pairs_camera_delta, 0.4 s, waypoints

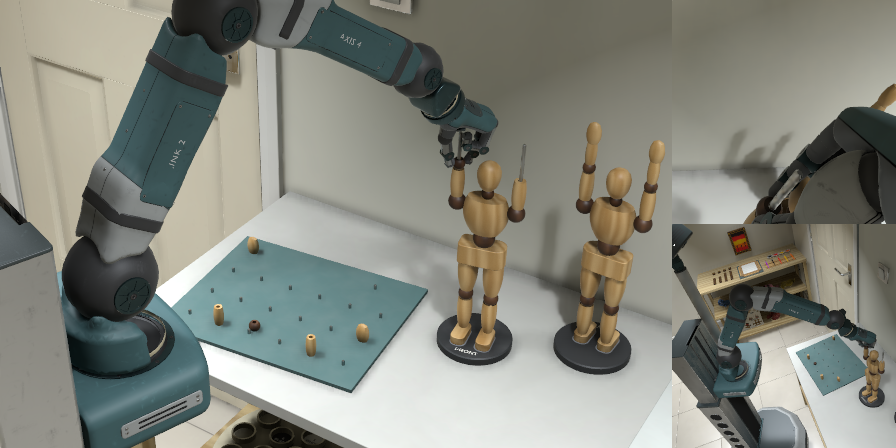R 194 -103 1735, -9 67 74, 95 -16 26, 8, tips 15 29 125, 15 59 126, 7 44 65. Camera 1194, 0 -84 -54

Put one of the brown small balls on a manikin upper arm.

position x=-24 y=-60 z=-38 rotation rx=-2.2 ry=-3.5 rz=-5.2 grip=+14 thumb thumb_x=+0 thumb_y=-11 thumb_z=-1 index index_x=-1 index_y=+14 index_z=-1 middle middle_x=+0 middle_y=-1 middle_z=+4
